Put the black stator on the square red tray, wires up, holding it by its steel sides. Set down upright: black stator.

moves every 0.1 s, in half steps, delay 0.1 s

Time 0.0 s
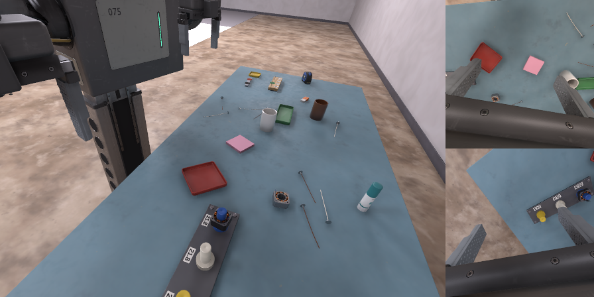C537 R449540292500600500560500580110e389463311 L485540414500600500560500580110e530461459

hold
B505500494
B518500479
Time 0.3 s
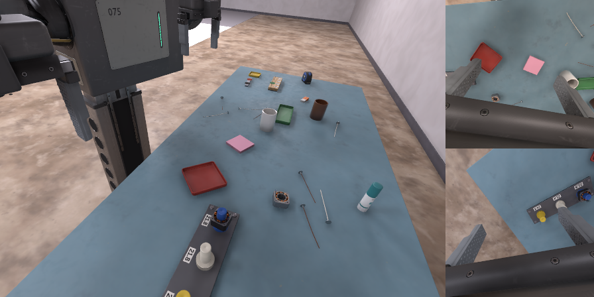C537 R449539292500600500560500580110e389463311 L485540414500600500560500580110e530461458

B531499463
R503506490 B537499457
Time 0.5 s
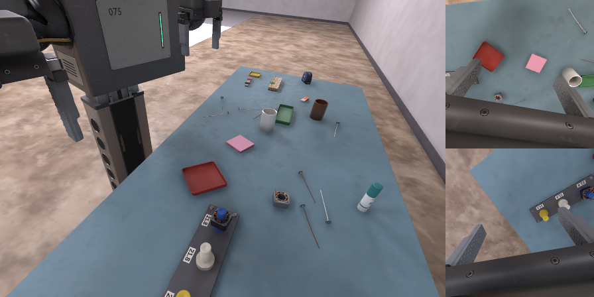C537 R445539288500600499564500576110e387463308 L487539407500600499564500577110e535461448

B531499465
B517500480
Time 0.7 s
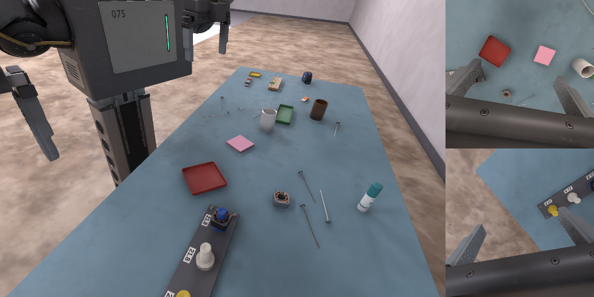C537 R443540279500600500569500573110e385463305 L492540396499600500568500573110e541461437

R495492512
hold
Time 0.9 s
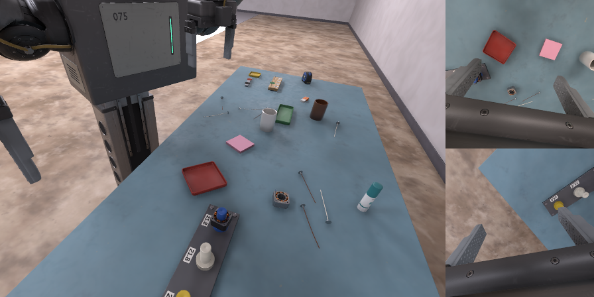C537 R442541277500600501570500572110e384463305 L493540394499600501569500572110e542461434

hold
hold
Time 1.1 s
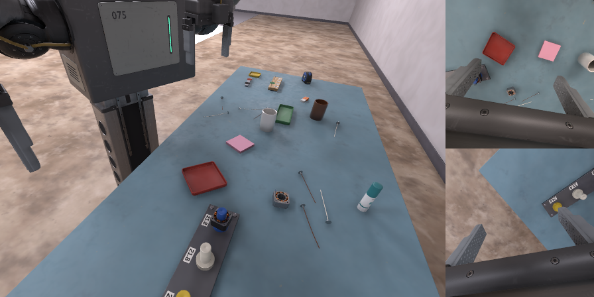C537 R440538281500600499569500572110e384463305 L491539398500600499569500572110e541461435

R507510488
hold
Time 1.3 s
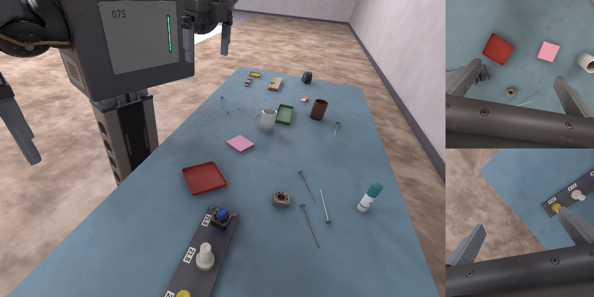C537 R441540280500600500569500572110e384463305 L492540396500600500569500572110e541461435

hold
hold
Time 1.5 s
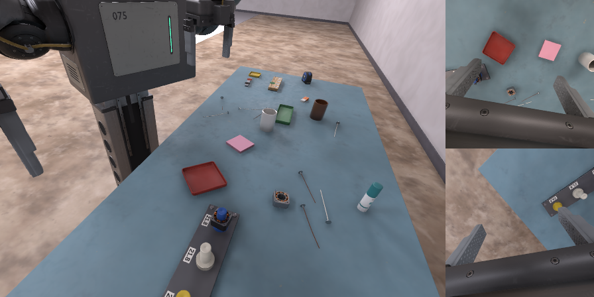C537 R442540279500600500569500572110e385463305 L492540395500600500569500572110e542461435

hold
hold
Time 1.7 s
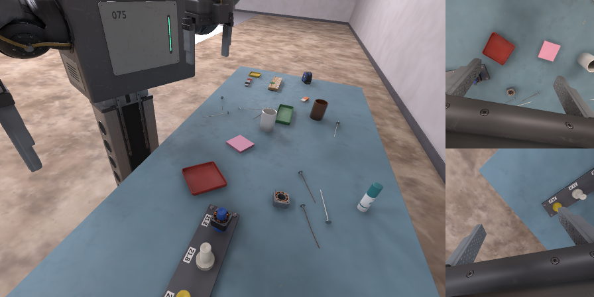C537 R441539280500600500569500572110e384463305 L491540397500600500569500572110e541461435

L506510484500498500497e493496496
L507520469500496500490e488494490
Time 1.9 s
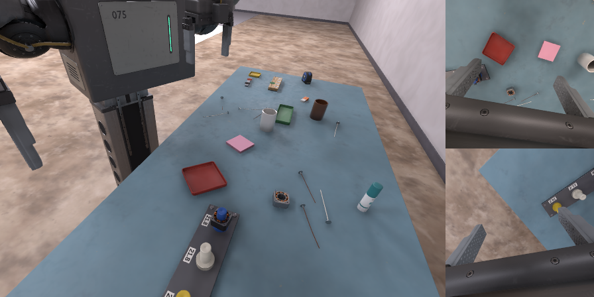C537 R442540279500600500569500572110e384463305 L492540395500600500569500573110e541461435

L509532451500494500500e487506469
L513544433500492500489e489524447
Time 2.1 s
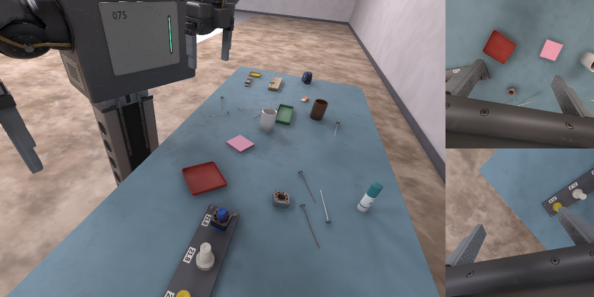C537 R441540279500600500569500572110e384463305 L493543391500600500567500574100e540460432

L520562410500490500500e490542427
L524574393500490500492
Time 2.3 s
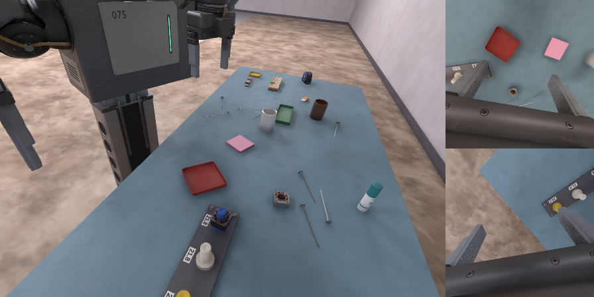C537 R441539280500600500569500572110e384463305 L494548383500600500565500576092e539464425

L524578385500490500500
L524580385498488499492
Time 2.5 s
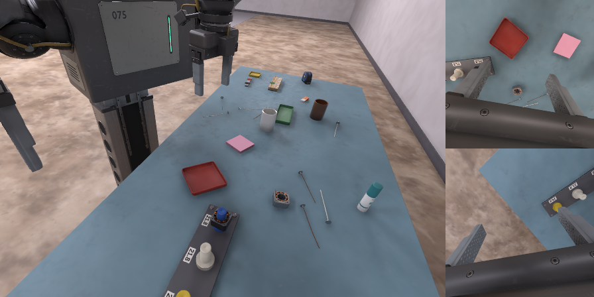C537 R441540279500600500569500572110e384463305 L496556372499600501563500578084e537470417

L524580388498488499500
L524580388498490499494
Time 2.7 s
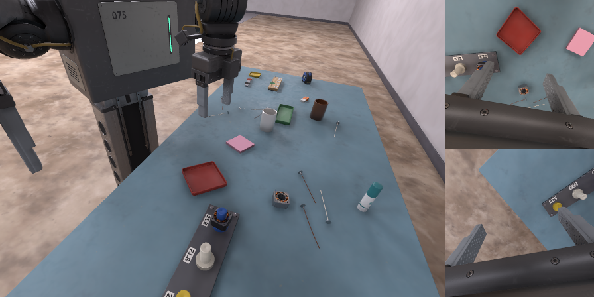C537 R441540279500600500569500572110e384463305 L499564361500600501559499581076e534476409

L526584387497490500500
L524588388497490500500
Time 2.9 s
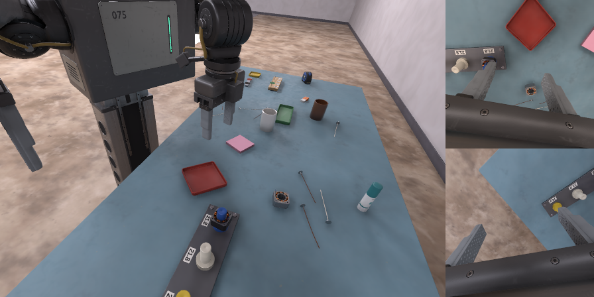C537 R441540280500600500569500572110e384463305 L501571351499600501557499582070e530483402

L522594394498488499500
L520596403498488499500
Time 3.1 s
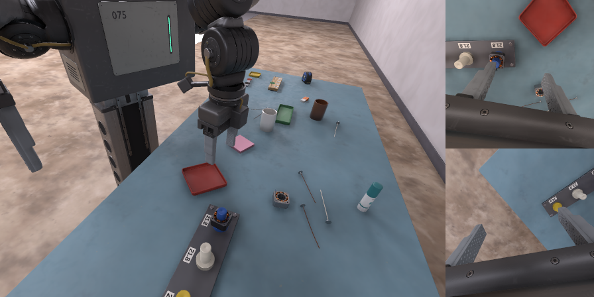C537 R441540279500600500569500572110e384463305 L503580340499600501553499585070e525491394

L514590423498490499500
L510582444496490499500
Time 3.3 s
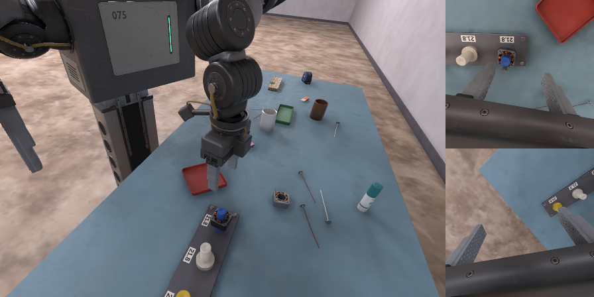C537 R441540279500600500569500572110e384463305 L505589332499600502550499586070e520499389

L507564467497492500500
L506546484497494500500
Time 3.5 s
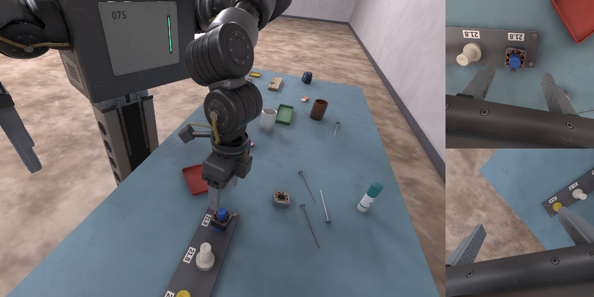C537 R441540279500600500569500572110e384463305 L506596328500600501548500588070e517505386

L501524496
hold
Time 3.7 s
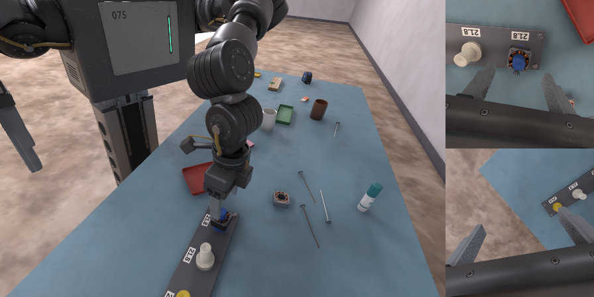C537 R441540279500600500569500572110e384463305 L506599328499600500547500588070e517507385

hold
hold
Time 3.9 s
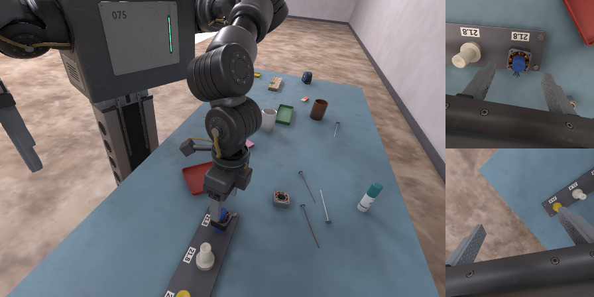C537 R441540279500600500569500572110e384463305 L506599328500600500547500588070e517507385

L498510499
L498524499500500500494
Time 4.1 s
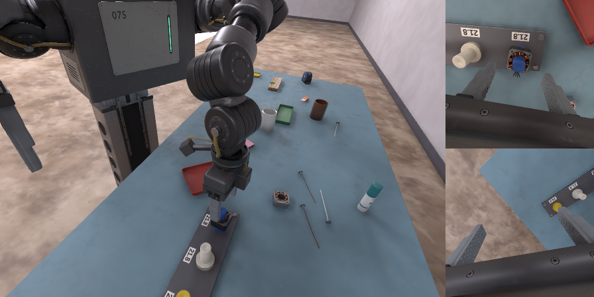C537 R441540279500600500569500572110e384463305 L506600328500600500547500588070e517507385

L497544497
L497556497500498497491
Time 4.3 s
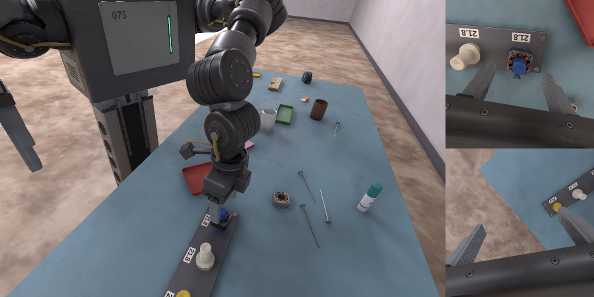C537 R441540280500600500569500572110e384463305 L505603327500600500547500588064e517510385

L497556500
L499546502
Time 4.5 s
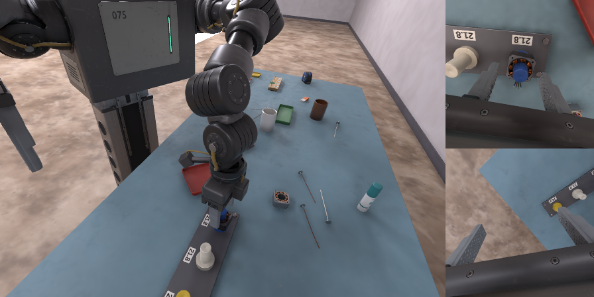C537 R441540279500600500569500572110e384463305 L505609327501600500546499589061e516514384

L500532500
L502522501499500502460
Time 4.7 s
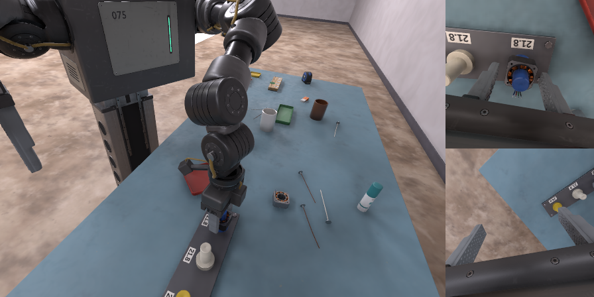C537 R441540279500600500569500572110e384463305 L505613327501600500546500589061e515517383

L502510501500500500460
L500502500500500500460
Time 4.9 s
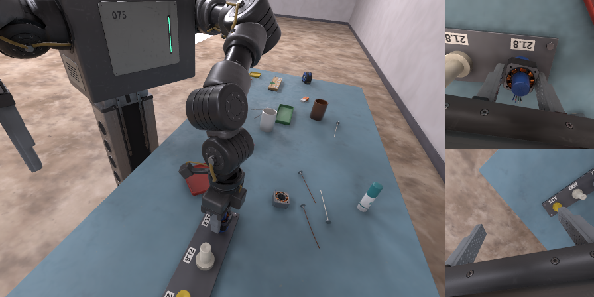C537 R441540280500600500569500572110e384463305 L505614327500600500546500589042e516518383

L498498499500500500490
L498498499500500500490
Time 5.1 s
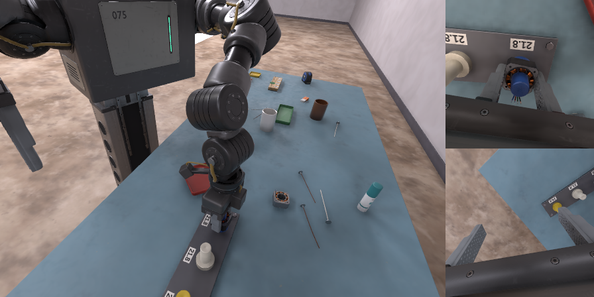C537 R441540279500600500569500572110e384463305 L505614327500600500546500589042e515518383

L500498500500500500490
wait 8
L498486499
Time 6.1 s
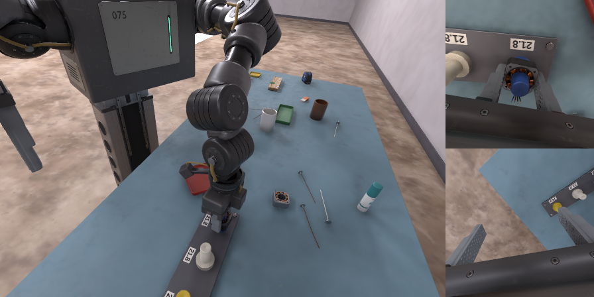C537 R441540279500600500569500572110e384463305 L505614327500600500546500589042e516517383

L498476499
L498466499
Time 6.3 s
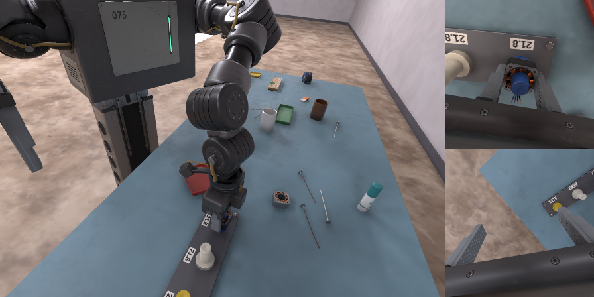C537 R441540279500600500569500572110e384463305 L505612327501600500546500589042e515516383

L498460499
L500454500
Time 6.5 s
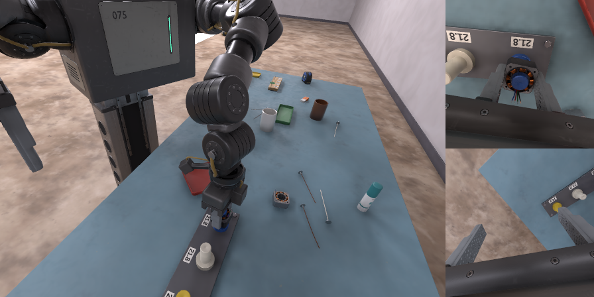C537 R442540280500600500569500572110e384463305 L505609327500600500546500589042e516514384

L500450500
L499442502
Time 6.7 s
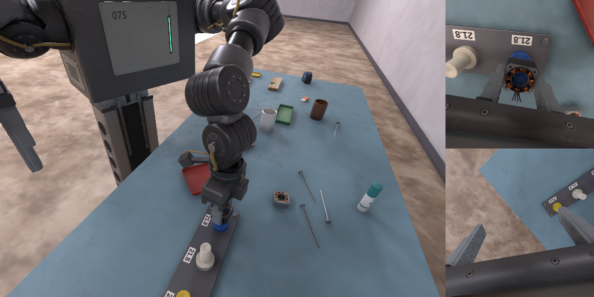C537 R441540279500600500569500572110e384463305 L505604327501600500546500589042e516510384

L495440509
L487448538
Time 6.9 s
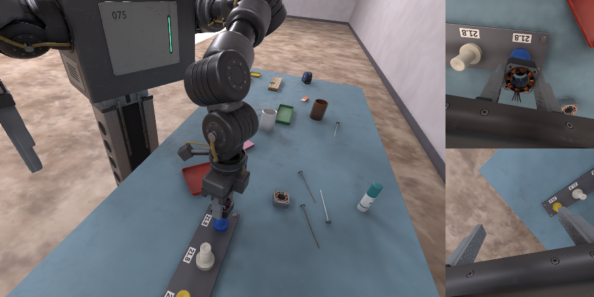C537 R441540279500600500569500572110e384463305 L505599328501600500546500589042e517506385

L476466571
L471488595
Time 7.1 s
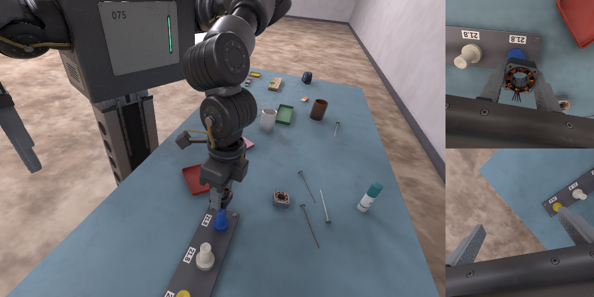C537 R441540279500600500569500572110e384463305 L503595333501600500546500589042e521502388

L468508605
L467522607
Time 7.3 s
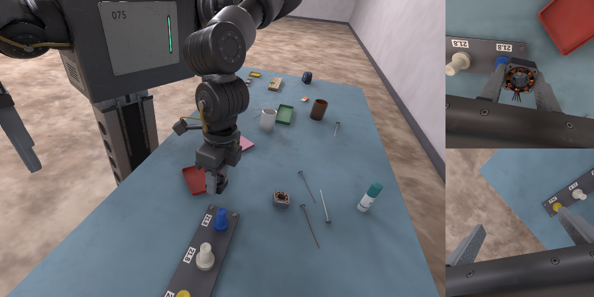C537 R441540280500600500569500572110e384463305 L500595343501600499546500589042e528500392

L465530606
L466540601
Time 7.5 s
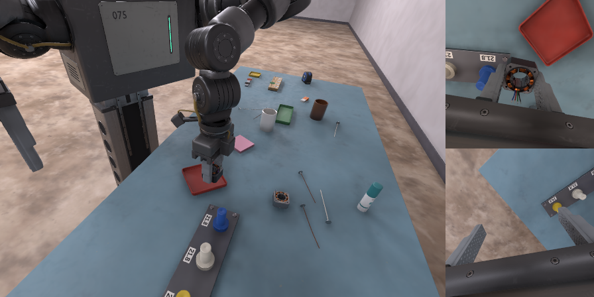C537 R441540280500600500569500572110e384463305 L497598354501600499546500589042e533501395

L468552593
L477564569
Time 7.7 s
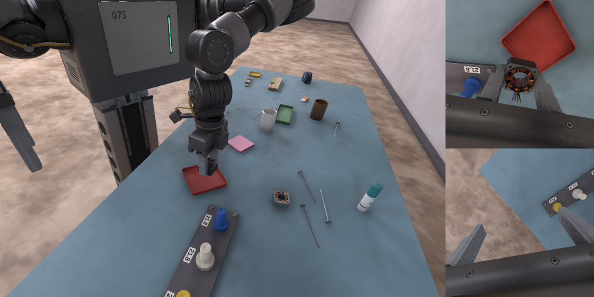C537 R441540279500600500569500572110e384463305 L494603363501600500546500589042e535504396

L486568545
L493556521
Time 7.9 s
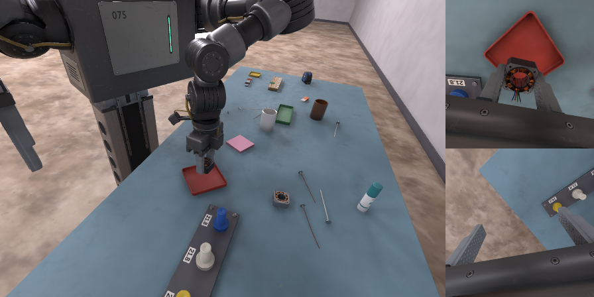C537 R441540280500600500569500572110e384463305 L492609368500600500546500589042e536509396

L496540507
L500518500
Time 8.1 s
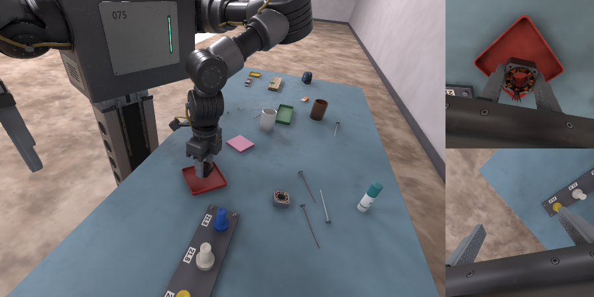C537 R441540279500600500569500572110e384463305 L492614369500600500546500589042e536513395

hold
hold
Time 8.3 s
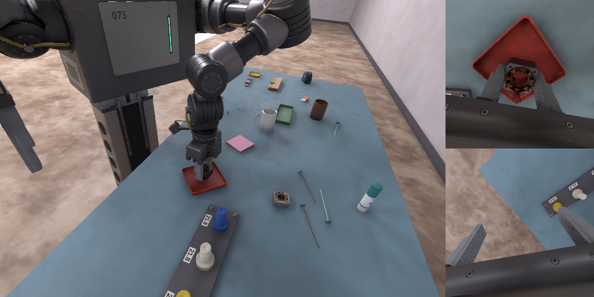C537 R441540279500600500569500572110e384463305 L492615369500600500546500589042e536513395

L500498500
hold
hold
